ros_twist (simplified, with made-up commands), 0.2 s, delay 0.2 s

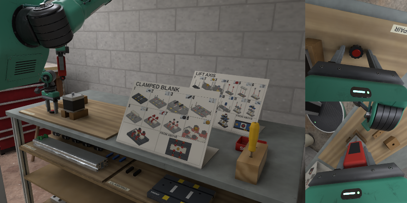R 501 128 300, -2 0 -100, 71 71 -1, 42. L 514 245 30, 0 0 -100, 19 98 0, 64. Base. Camera -552 -855 490, 89 37 -28, 39 -92 0

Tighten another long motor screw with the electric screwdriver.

right_twist: {linear: {x: 0.000, y: 0.000, z: 0.000}, angular: {x: 0.00, y: 0.00, z: 0.00}}
right_gripper: {position: 0.028}
left_twist: {linear: {x: 0.000, y: 0.000, z: 0.000}, angular: {x: 0.00, y: 0.00, z: 0.00}}
left_gripper: {position: 0.064}
cmd_vel: {linear: {x: 0.000, y: 0.000}, angular: {z: 0.00}}
